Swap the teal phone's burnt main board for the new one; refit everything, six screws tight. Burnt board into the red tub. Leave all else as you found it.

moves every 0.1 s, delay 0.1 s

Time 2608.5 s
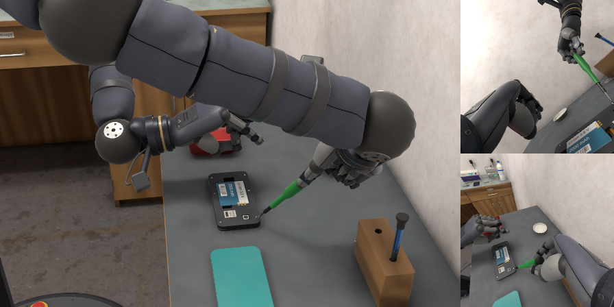C534 R530624420449583524559513580002t516536625i516562625m507545563r490543556l479540552e471549382 L513632458585549519449586506000t521456581i517452624m506456574r490460566l477462560e442594521

hold
hold
R501500500
hold
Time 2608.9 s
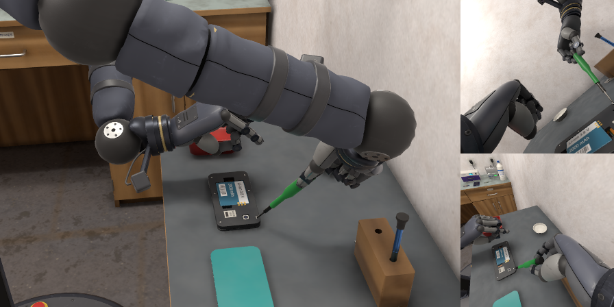C534 R530624420449583524559513580002t516536625i516562625m507545563r490543556l479540552e471549382 L513632458585549519449586506000t521456581i517452624m506456574r490460566l477462560e442594521

hold
hold
hold
hold
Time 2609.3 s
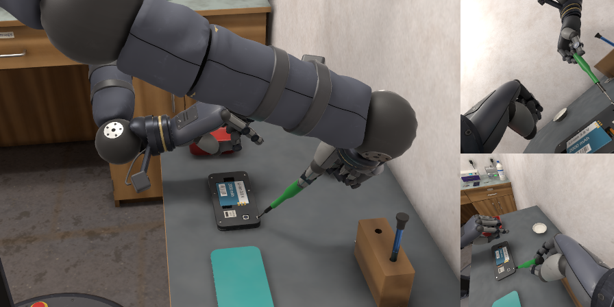C534 R530624420449583524559513580002t516536625i516562625m507545563r490543556l479540552e472549383 L513632458585549519449586506000t521456581i517452624m506456574r490460566l477462560e442594521

hold
hold
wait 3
R499500500
hold
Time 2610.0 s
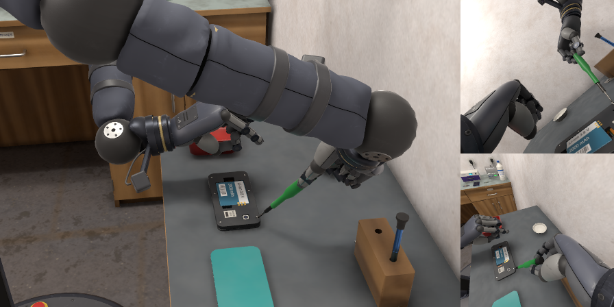C534 R530624420449583524559513580002t516536625i516562625m507545563r490543556l479540552e472549382 L513632458585549519449586506000t521456581i517452624m506456574r490460566l477462560e442594521

hold
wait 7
R500501501
hold
hold
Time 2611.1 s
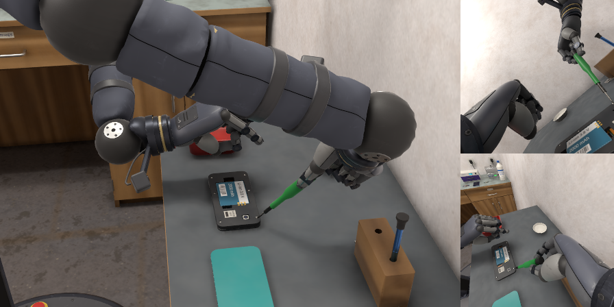C534 R530624420449583524559513580002t516536625i516562625m507545563r490543556l479540552e472550382 L513632458585549519449586506000t521456581i517452624m506456574r490460566l477462560e442594521

hold
hold
R500499499
hold
hold
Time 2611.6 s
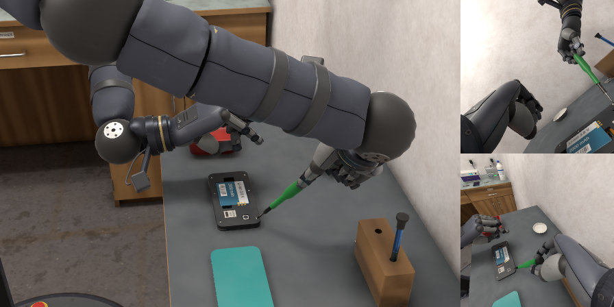C534 R530624420449583524559513580002t516536625i516562625m507545563r490543556l479540552e472550382 L513632458585549519449586506000t521456581i517452624m506456574r490460566l477462560e442594521

R501500500
hold
R501499500
hold
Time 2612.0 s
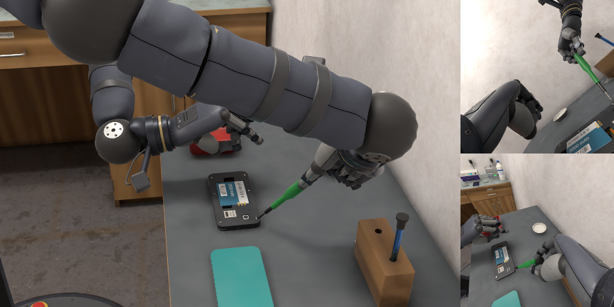C534 R531624420449583524559513580002t516536625i516562625m507545563r490543556l479540552e472550383 L513632458585549519449586506000t521456581i517452624m506456574r490460566l477462560e442594521

hold
R500500500
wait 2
R501499500
R501498499
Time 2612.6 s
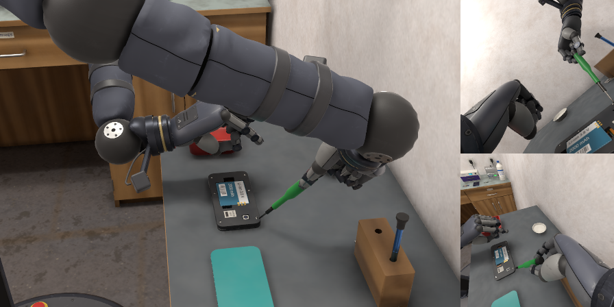C534 R531624419449583524559513580002t516536625i516562625m507545563r490543556l479540552e472550383 L513632458585549519449586506000t521456581i517452624m506456574r490460566l477462560e442594521

R501497499
R500496500
R499496501500499499500
R498497502499498498500
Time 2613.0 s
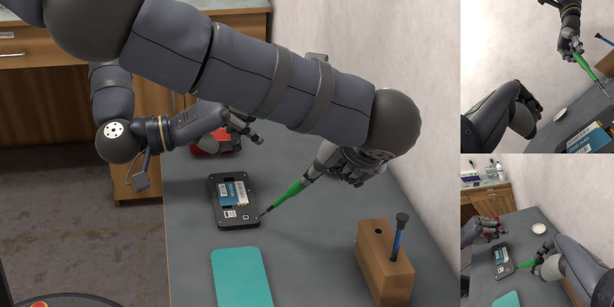C534 R531623419450583524559513580002t515536625i516562625m507545563r490543556l479540552e472549382 L513632458585549519449586506000t521456581i517452624m506456574r490460566l477462560e442594521

R497496503499496496500
R495494504499494494500e496490486
R493492506499493492500
R491491507499492490500
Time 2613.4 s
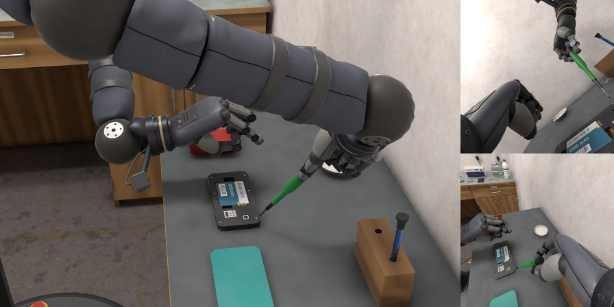C534 R530621421454587519554510584002t515536625i516562625m507545563r490543556l479540552e471547379 L513632458585549519449586506000t521456581i517452624m506456574r490460566l477462560e442594521

R490491508499491489500
R488491508499490488500
R486491508498489487500
R486491508498488487500
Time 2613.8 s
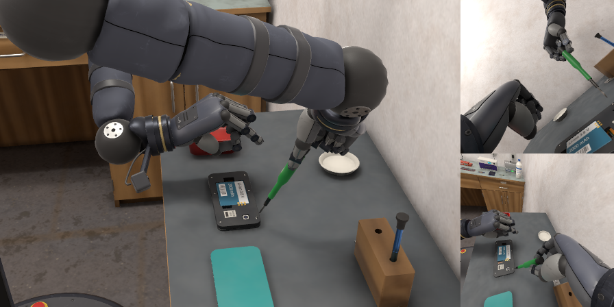C534 R526617424467594512543504590002t516536625i516562625m507545563r490543556l479540552e467543370 L513632458585549519449586506000t521456581i517452624m506456574r490460566l477462560e442594521

R485492507498488487500
R485494506498489487500
R485496506499489487500
R485497506499489488500e489493487
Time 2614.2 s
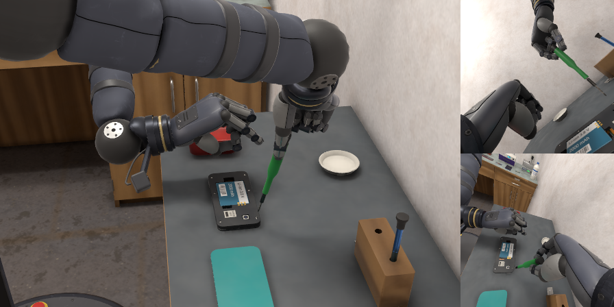C534 R520615427485599504527500596002t516536625i516562625m507545563r490543556l479540552e462539363 L513632458585549519449586506000t521456581i517452624m506456574r490460566l477462560e442594521

R485498504499490489500e492491489
R487498503499491490500e491494490
R489499503499493491500
R491500502499494493500
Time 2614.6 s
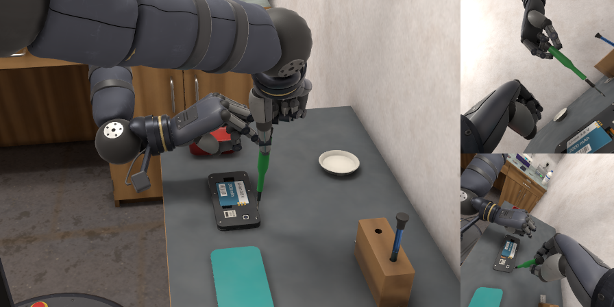C534 R514614428503600501512499599002t516536625i516562625m507545563r490543556l479540552e457537358 L513632458585549519449586506000t521456581i517452624m506456574r490460566l477462560e442594521

R493500501499496495500
R496500500499497497500
R498500501
hold
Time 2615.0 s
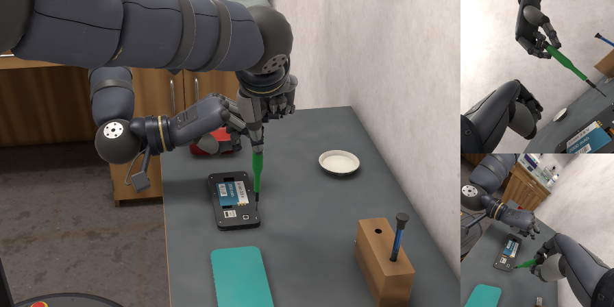C534 R513614428508600499507500600002t516536625i516562625m507545563r490543556l479540552e455536356 L513632458585549519449586506000t521456581i517452624m506456574r490460566l477462560e442594521

hold
hold
R500499500500492500500t500503499i499500500m499499511r500497510l500499508
R500500500500482500500t501511497i501493498m500499509r500497508l500500506
R501500500500471500500t501518494i502485495m500500504r500499503l500501502
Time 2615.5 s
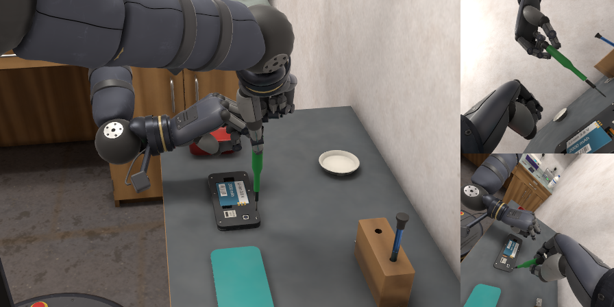C534 R513614429508600500502500600002t516536625i516562625m507544565r490542558l479539553e456537357 L513632458585549519449586506000t521456581i517452624m506456574r490460566l477462560e442594521

R502500500500463500500t501519492i503481493m500500497r500500497l501500497
R501500500500459500500t501518493m500500497r500500497l501500498e525504527
R501500501500458500500m500500497r500500497l500500498
R501499501500458500500m500500497r500500497l500500498
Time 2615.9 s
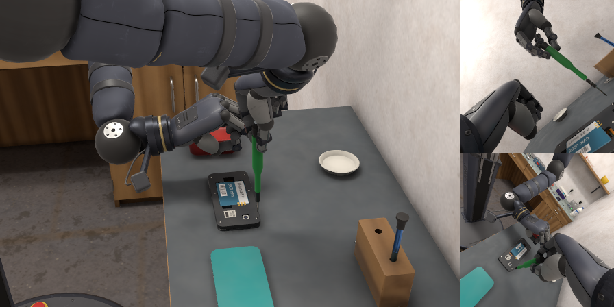C534 R513614429507600504454500589000t515538624i515563625m506544568r490540561l479539555e463540365 L513632458585549519449586506000t521456581i517452624m506456574r490460566l477462560e442594521

R501500501500459500500e524499534
R501500500499459500500m500500497r500501498l500501498
R501500500499458500500
R500500501499458500500
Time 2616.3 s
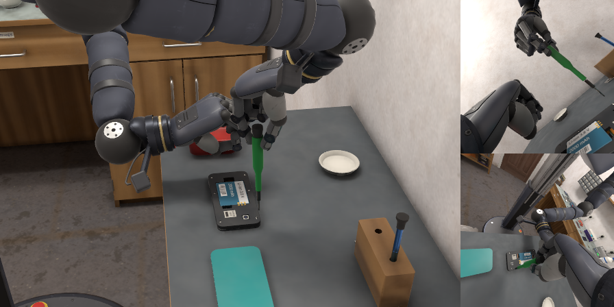C534 R513614429504600508411500546000t515538624i515563625m507544565r491540558l479540553e473540379 L513632458585549519449586506000t521456581i517452624m506456574r490460566l477462560e442594521

R501499501500460500500m500501498r499501499l500501499e513495527
R501500501500467500500
R500500501499476500500
R499500500499488499500r500501499l500501499
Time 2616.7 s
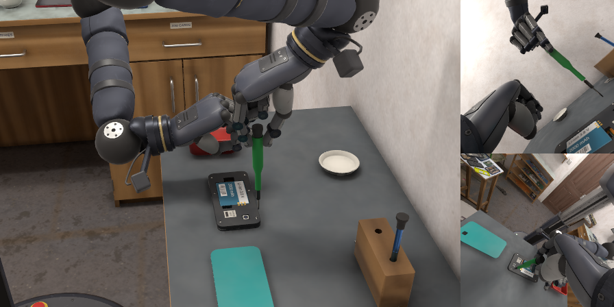C534 R513614430498600509401499486001t515538624i515563625m507545563r490542557l478541552e480538392 L513632458585549519449586506000t521456581i517452624m506456574r490460566l477462560e442594521

R500500500500496499500
R500500499
hold
hold
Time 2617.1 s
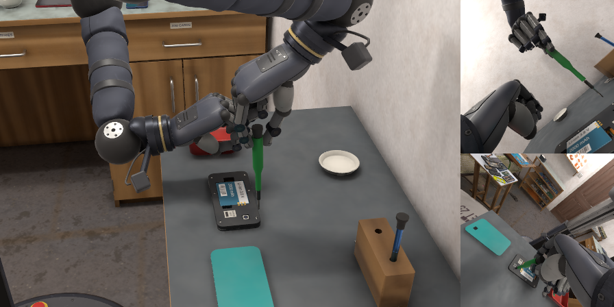C534 R513614430498600508402500479001t515538624i515563625m507545562r490543556l478542551e480538392 L513632458585549519449586506000t521456581i517452624m506456574r490460566l477462560e442594521

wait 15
Ri503480493l501499501
hold
hold
Rl501499501
hold
Rl501499501
hold
hold
hold
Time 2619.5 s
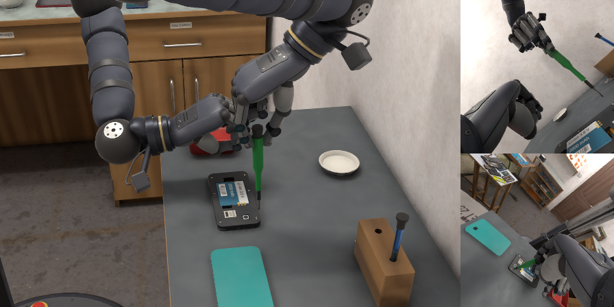C534 R513614429498600508402500479001t515538624i515562625m507545562r490543556l479540552e480538392 L513632458585549519449586506000t521456581i517452624m506456574r490460566l477462560e442594521

R500502501499500502500
R501503501498500504500
R501504501
R501504501
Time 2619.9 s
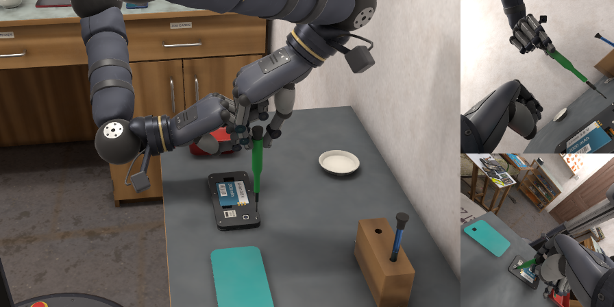C534 R513615430495600507402496479001t515538624i515562625m507545562r490543556l479540552e481539394 L513632458585549519449586506000t521456581i517452624m506456574r490460566l477462560e442594521

R500503500
R499502500
hold
R500501500
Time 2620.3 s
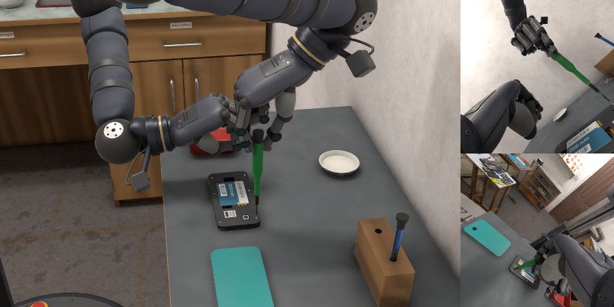C534 R513616430495600507402496479001t515538624i515562625m507545562r490543556l479540552e481540395 L513632458585549519449586506000t521456581i517452624m506456574r490460566l477462560e442594521

hold
hold
hold
R499500501
R498500502
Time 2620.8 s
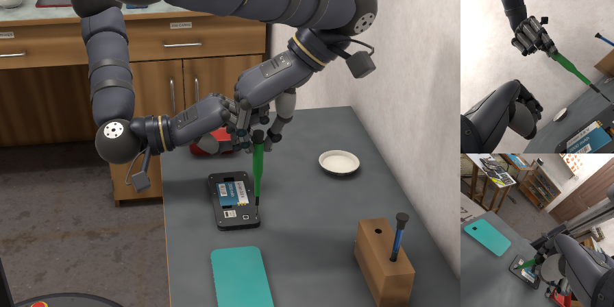C534 R514616430495600507402496479001t515538624i515562625m507545562r490543556l479540552e481540395 L513632458585549519449586506000t521456581i517452624m506456574r490460566l477462560e442594521

R498501502
R498501502
R499502501
R500502500
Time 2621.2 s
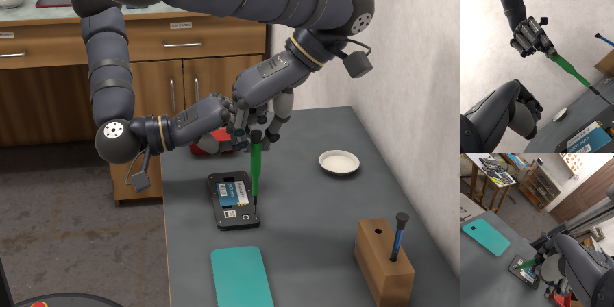C534 R513617431495600506402496479001t515538624i515562625m507545562r490543556l479540552e481541395 L513632458585549519449586506000t521456581i517452624m506456574r490460566l477462560e442594521

hold
R500501500
hold
hold
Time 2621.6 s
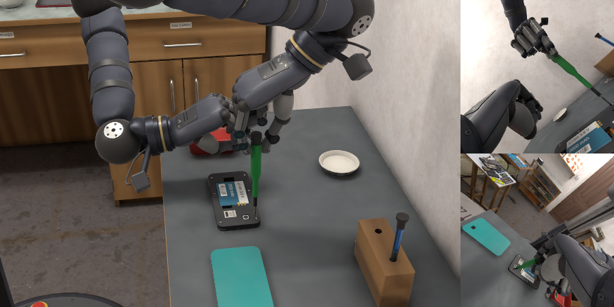C534 R513617430495600507402496479001t515538624i515562625m507545562r490543556l479540552e481541396 L513632458585549519449586506000t521456581i517452624m506456574r490460566l477462560e442594521

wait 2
R500499499
Re503495501
R501500499
hold
R500499499
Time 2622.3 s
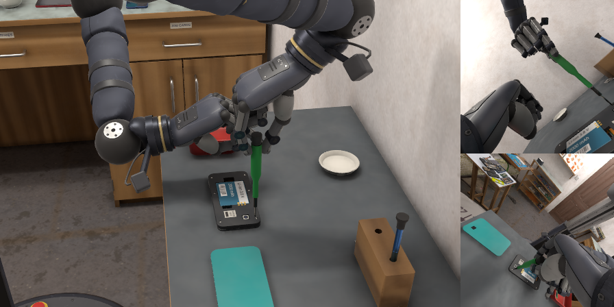C534 R513617430495600506402496479001t515538624i515562625m507545562r490543556l479540552e481540396 L513632458585549519449586506000t521456581i517452624m506456574r490460566l477462560e442594521

R500499499
hold
hold
hold
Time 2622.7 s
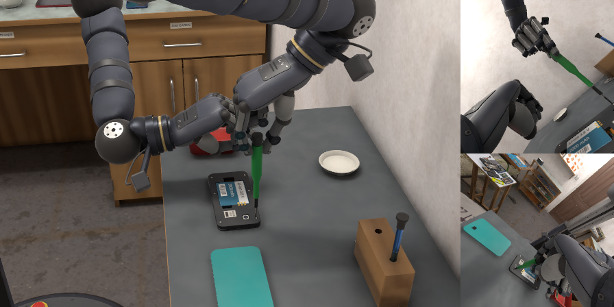C534 R513617430495600507402496479001t515538624i515562625m507545562r490543556l479540552e481540396 L513632458585549519449586506000t521456581i517452624m506456574r490460566l477462560e442594521

hold
R499500501
hold
R498500501
hold
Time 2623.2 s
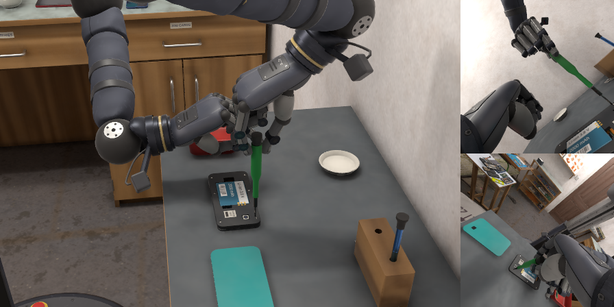C534 R513617430495600506402496479001t515538624i515562625m507545562r490543556l479540552e481540395 L513632458585549519449586506000t521456581i517452624m506456574r490460566l477462560e442594521

hold
R500499501
R500498501
R500497500
R500497499
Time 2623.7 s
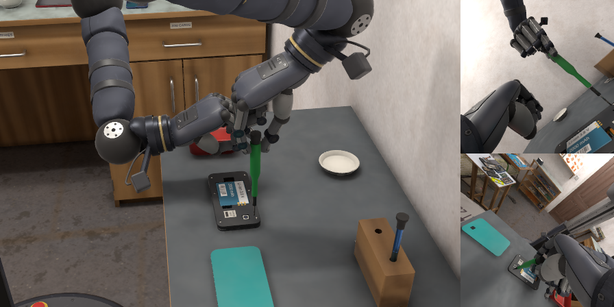C534 R513617430495600507402496479001t515538624i515562625m507545562r490543556l479540552e481540395 L513632458585549519449586506000t521456581i517452624m506456574r490460566l477462560e442594521

hold
R500499500
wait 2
R501500500
hold
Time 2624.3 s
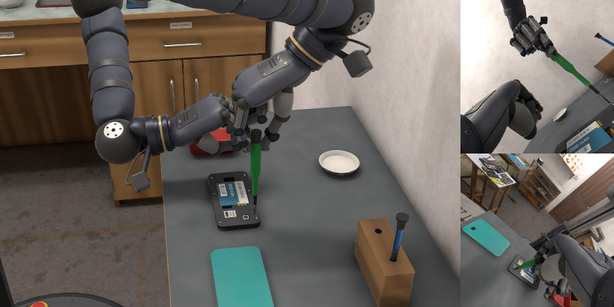C534 R513616430495600507402496479001t515538624i515562625m507545562r490543556l479540552e481539395 L513632458585549519449586506000t521456581i517452624m506456574r490460566l477462560e442594521

R501500499
R501500499
R501501499
hold
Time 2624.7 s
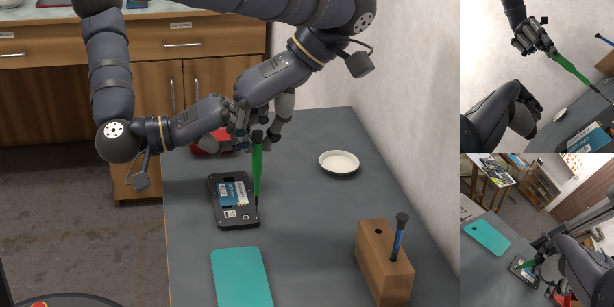C534 R513616430495600507402496479001t515538624i515562625m507545562r490543556l479540552e481539395 L513632458585549519449586506000t521456581i517452624m506456574r490460566l477462560e442594521

hold
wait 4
R500500499
hold
hold
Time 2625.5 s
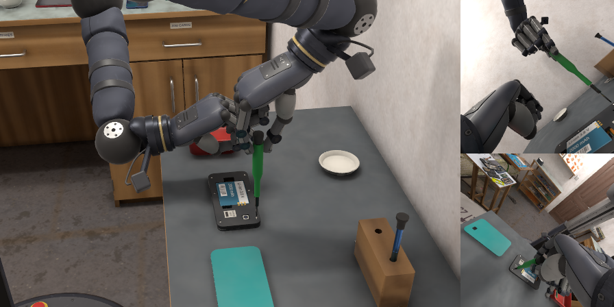C534 R514617429495600507402496479001t515538624i515562625m507545562r490543556l479540552e481539395 L513632458585549519449586506000t521456581i517452624m506456574r490460566l477462560e442594521

hold
R500501500
R500502500
hold
R500501500
hold
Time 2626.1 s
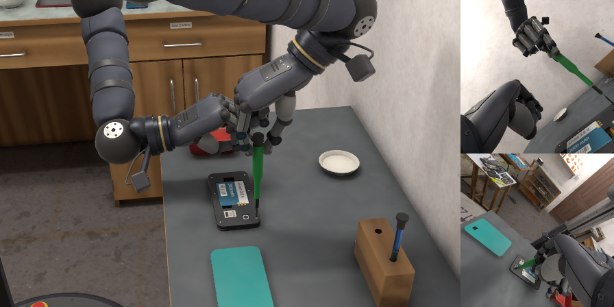C534 R514617429495600507402496479001t515538624i515562625m507545562r490543556l479540552e481540396 L513632458585549519449586506000t521456581i517452624m506456574r490460566l477462560e442594521

hold
hold
R500501500
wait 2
R500502500
R500503500
R500503500
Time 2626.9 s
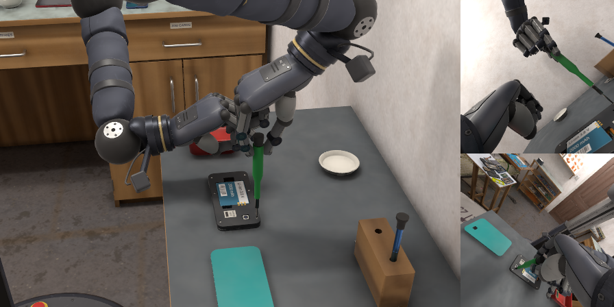C534 R514618429495600507402496479001t515538624i515562625m507545562r490543556l479540552e481540396 L513632458585549519449586506000t521456581i517452624m506456574r490460566l477462560e442594521

R500504500500501501500
R500504500500506501500
R500503500500513500500
R500503499500522500500
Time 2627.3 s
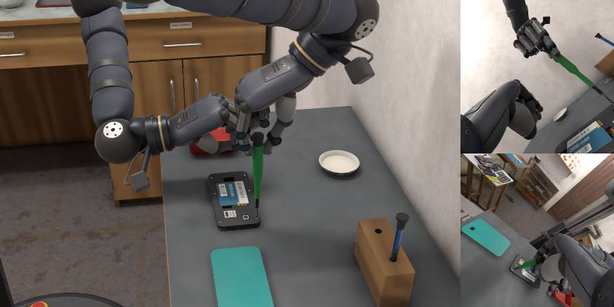C534 R514618430495600507401496488001t514538624i515562625m507545562r490543556l479540552e481541395 L513632458585549519449586506000t521456581i517452624m506456574r490460566l477462560e442594521

R500504498500529500500
R500503498500531500500
R499503498500532500500e489503475
R499504498500532500500
